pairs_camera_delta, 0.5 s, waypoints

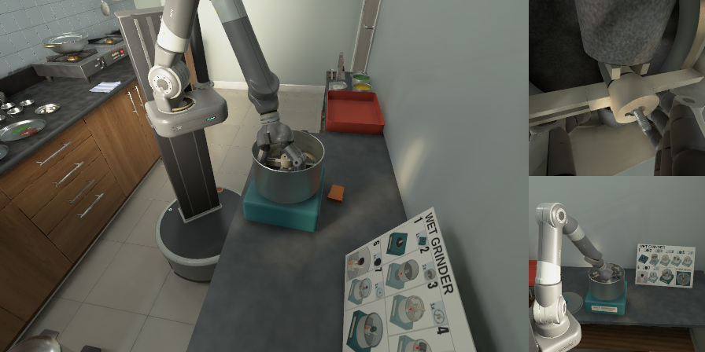R 61 5 832, 23 95 21, 91 -13 -40, 63, tips 0 -45 176, 30 39 178, 0 42 178, -30 39 178. Base. Camera 727, -3 -75 -66

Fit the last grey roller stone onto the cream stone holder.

position x=-1 y=-1 z=+0 grip=+11 thumb thumb_x=+0 thumb_y=-6 thumb_z=+0 index index_x=+0 index_y=+9 index_z=+0 middle middle_x=+0 middle_y=+5 middle_z=+0 ring ring_x=+0 ring_y=+8 ring_z=+0 | base forward=+1 left=+0 turn_left=+0.0
